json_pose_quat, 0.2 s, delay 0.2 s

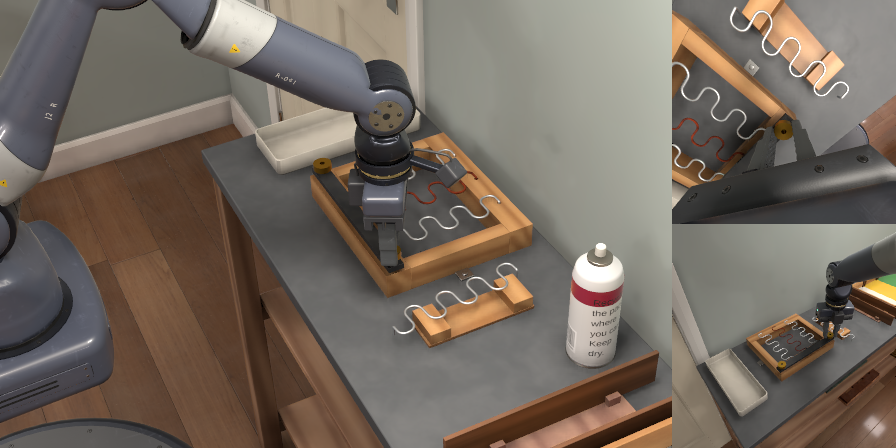R 520 -156 68, 1 0 -100, -54 -84 -1, 25. Camera 44 -1121 985, 30 72 -63, 90 -44 -7
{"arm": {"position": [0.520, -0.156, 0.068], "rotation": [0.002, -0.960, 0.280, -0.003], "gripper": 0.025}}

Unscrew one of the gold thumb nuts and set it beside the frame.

{"arm": {"rotation": [0.002, -0.966, 0.258, -0.002], "gripper": 0.040}}
